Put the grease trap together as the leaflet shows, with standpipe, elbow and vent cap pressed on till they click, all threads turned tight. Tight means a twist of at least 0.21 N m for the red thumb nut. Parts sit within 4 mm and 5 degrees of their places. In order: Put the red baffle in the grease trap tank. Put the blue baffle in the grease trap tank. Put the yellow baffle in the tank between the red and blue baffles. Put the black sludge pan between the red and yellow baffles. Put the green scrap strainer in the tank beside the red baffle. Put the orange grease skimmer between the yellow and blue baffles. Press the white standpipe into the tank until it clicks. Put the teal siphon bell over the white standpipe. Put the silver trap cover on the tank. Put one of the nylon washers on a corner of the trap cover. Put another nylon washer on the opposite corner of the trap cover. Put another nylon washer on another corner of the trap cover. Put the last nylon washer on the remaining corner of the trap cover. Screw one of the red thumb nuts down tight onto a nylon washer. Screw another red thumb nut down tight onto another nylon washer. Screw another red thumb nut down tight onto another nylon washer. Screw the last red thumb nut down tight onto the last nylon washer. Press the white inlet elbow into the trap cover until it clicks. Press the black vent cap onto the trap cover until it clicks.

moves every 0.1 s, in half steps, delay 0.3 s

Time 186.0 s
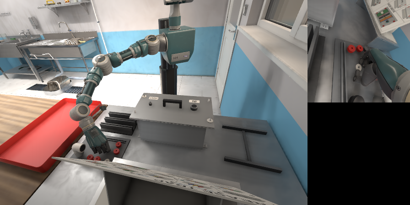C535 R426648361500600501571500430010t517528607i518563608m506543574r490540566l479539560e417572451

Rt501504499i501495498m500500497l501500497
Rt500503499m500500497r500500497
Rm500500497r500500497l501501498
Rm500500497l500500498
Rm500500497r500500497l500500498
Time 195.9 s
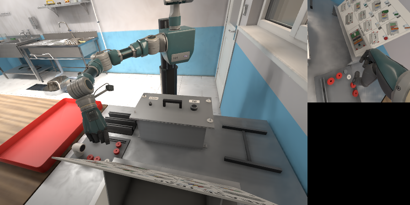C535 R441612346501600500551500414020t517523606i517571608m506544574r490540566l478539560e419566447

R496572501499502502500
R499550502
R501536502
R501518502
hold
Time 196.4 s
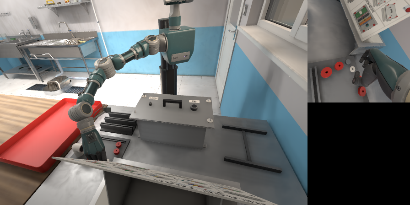C535 R432639343500600500551500414020t517523606i517571608m506544574r490540566l478539560e424574443

hold
hold
hold
hold
R503496503
hold
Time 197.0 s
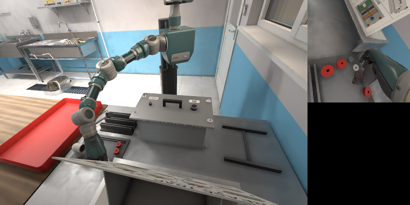C535 R432644343500600500551500414020t517523606i517571608m506544574r490540566l478539560e425576442

hold
hold
R503506505
R503516505
R503520505
R501516502
R501510502
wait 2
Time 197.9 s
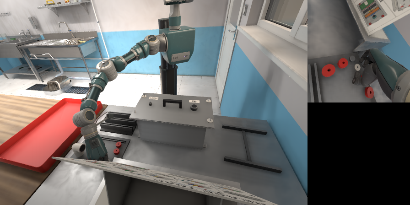C535 R433647343500600500551500414020t517523606i517571608m506544574r490540566l478539560e425577442

Rt500503500i500497500
Rt500505500i500495500
hold
Ri501495500
Ri501495500
Rt501502500
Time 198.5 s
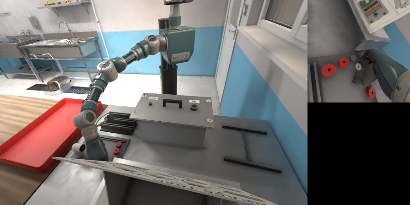C535 R433648343500600500551500414016t517526606i517568607m506544574r490540566l478539560e426578441

Rt500503500i500495500
Rt500504500i500495500
Rt500503500i500498500
Rt500501499i500498499m500500499l501500499
Rt501503498i501497498m500500497r500500497l501500497
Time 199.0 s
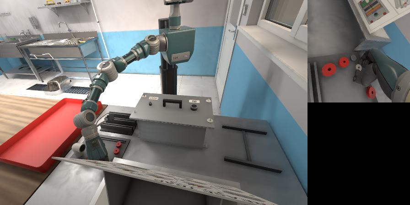C535 R433648343500600500551500414010t517528606i518562608m506544574r490540566l478539560e426578441

hold
Rm500500497
Rt500502499m500500497r500500497l501500497
hold
Rm500500497r500500497
Rm500500497r500501497l500501498
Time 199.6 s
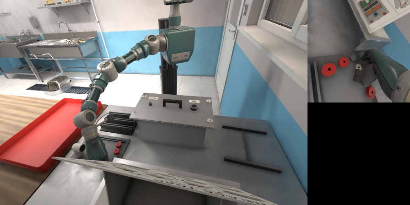C535 R432648343500600500551500414009t518530606i518563608m507544571r490540563l479539557e426578441

R501496502
R503486503m500500497
R503472503
R505450505m500501498r499501499l500501499
R504430507
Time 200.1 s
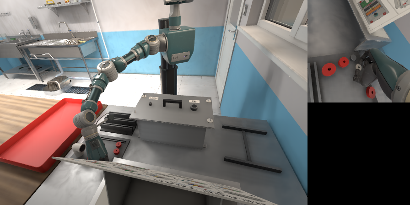C535 R432648343500600500551500414009t518530606i518563608m507544567r491541559l479540553e426578441

R511410513500498500500
R517400519
R529398531
R537404539
R546414550
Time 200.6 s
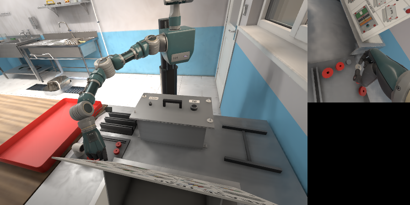C535 R433635344500600500551500414009t518530607i518563608m507545564r490541558l479541552e422572445

R554424559
R562438567
R568450571
R571462575
R572470576501498498500
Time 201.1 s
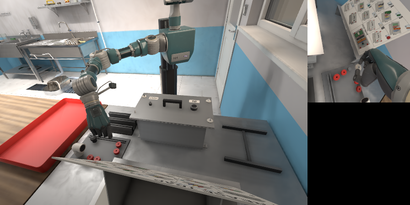C535 R443612354499600500552500414009t518530607i518563608m507545564r490542558l479541552e414564455

R569478573
R562484567
R546494550502500499500
R529504531
R513506514
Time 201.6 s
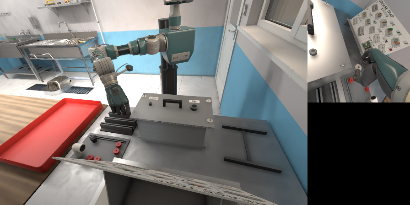C535 R460602373499600499552500414009t518530607i518563608m507545564r490542558l479541552e409560466

hold
hold
hold
hold
R501500502
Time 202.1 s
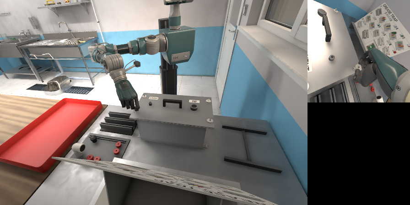C535 R467602380500600500552500414009t518530607i518563608m507545564r490542558l479541552e409559469

hold
hold
Rt498501499i500495498r500501499
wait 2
R504508501
R506516500
R506520502
R504518501
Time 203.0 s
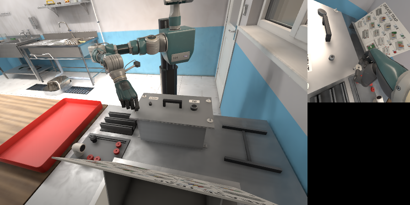C535 R467603380500600500552500414009t517529607i518562608m507545564r490542557l479541552e408559469

R501520502
R501518502t500502499i501497499
R501512502t500501500i500499500
R501504502t500499500i500501500
Rt500498500i500502500
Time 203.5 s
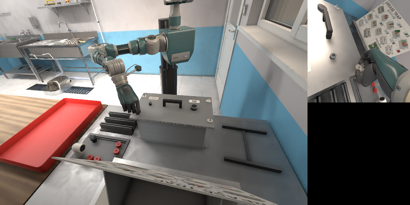C535 R467608380500600500552500414009t517529607i518562608m507545564r490542557l479541552e409559469

R501498502t500497500i500503500
Rt500494501i499507500m500499504r500498502l500499502
R501496502t500495500i499507500m500500506r500499504l501498503
Rm500500506l500498505
Rt500499499m500500505r500500502
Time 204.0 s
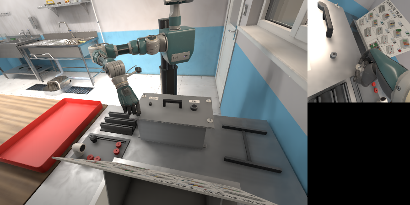C535 R467609380500600500552500414013t517527607i518565608m507545564r490542557l479541552e409559469

R501496502m500499504r500500502l500500503
R501482502r500500502
R501468502r500500502l501500502
R501460502r500500502
R503464503m500500501r500500502
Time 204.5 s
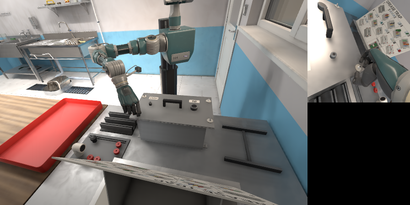C535 R467609380500600500552500414020t517523607i517571608m507544572r490541561l478539557e409559469

R503478503r500500502
R501490502
hold
Rr500499501
hold
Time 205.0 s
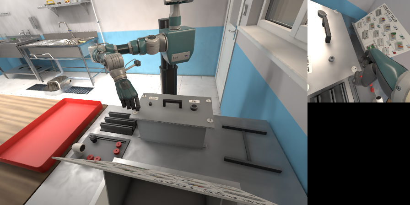C535 R467601380500600500552500414020t517523607i517571608m507543574r490541565l479539559e409559468

Rt501498504i499504505
Rt501489513i498514514
Rt501477517i498527516
Rt499471512i500529509
Rt498476505
Rt498487500
Rt498494499
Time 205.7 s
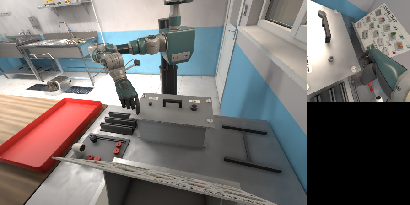C535 R467601380500600500552500414046t518507622i514592624m507543574r490540566l479539559e409559468

hold
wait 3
R486508490500504500500t500505501i499489502
R467520476500510500500t500510502i499483502
R447534460500516500500t500512501i500483501
R435540451500520500500t500513500i500488500
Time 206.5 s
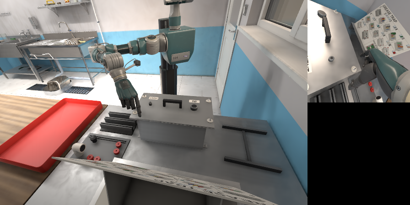C535 R467601380500600500552500414072t515488623i516605624m507543574r490540566l479539559e409559468

R428544445500524500500t500510500i500489500
R426546444498524501500t500511500i500487500
R424548444498524501500t500512500i500489500
R424546444498524501500t500511500i500495500
R426548444500524500500t500510500i500498500e514514464
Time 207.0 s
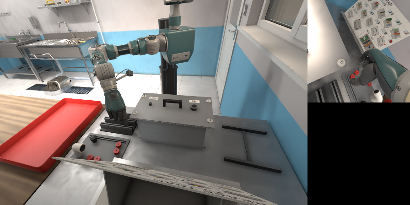C535 R453610369501600501539501408045t515504624i515584625m507543574r490540566l479539559e410561466

R428550445499524502500t500499500i500496500m500500499e519516462
R430550445498526501500t501503499i501492499m500500497r500500498l500501498e522518458
R435552451498524501500t500502500i500499500m499500500r500501500l500500501e524524457
R448548463498520499500i500499500m500500501l500500501e523520463
R465544476499516502500t499503500i499504500m500500502r500500501
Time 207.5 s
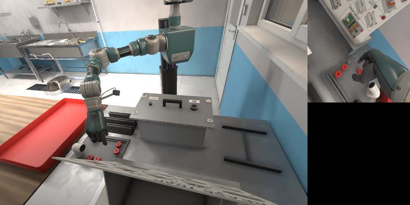C535 R434623353500600501518501402026t515518625i515573625m507543574r490540566l479539559e413564458

R484534489499510502500
R499530498t500501500
R501518502
hold
hold
